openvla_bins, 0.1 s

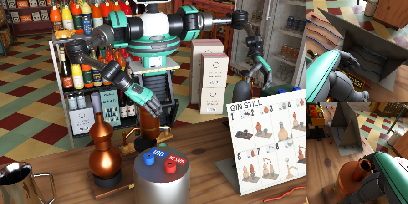R -19 25 1046, 17 68 71, 91 17 -38, 78, tips 16 2 126, 20 96 126, 4 94 126, -13 93 121, -28 95 107. L 476 -82 1198, -49 87 -4, -84 -46 30, 60, tips 15 -9 124, 21 -84 126, 4 -84 126, -12 -84 122, -28 -86 109. Base. Camera 811, -3 -89 -46

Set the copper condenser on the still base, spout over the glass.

123 131 126 128 114 122 167 128 128 128 128 128 128 128 128 128 128 128 128 128 128 128 128 128 128 128 128 128 159 128 128 128 128 128 128 128 128 128 128 128 128 128 128 128 128 128 128
